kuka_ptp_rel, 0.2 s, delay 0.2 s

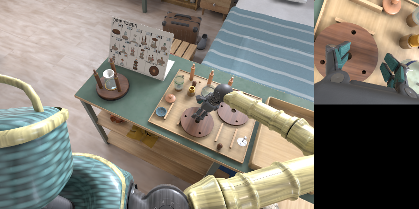R joints 105 78 53 115 97 50 -37, 618 -407 57, 15 34 -93, 92 -39 1, 91. Torso joints 687. Camera 0 -215 1065, 54 3 -84, 3 -100 -2

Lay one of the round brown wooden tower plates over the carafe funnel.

PTP_REL {A1 -0.42, A2 -0.38, A3 -0.24, A4 -0.36, A5 0.13, A6 -0.55, A7 -0.20}
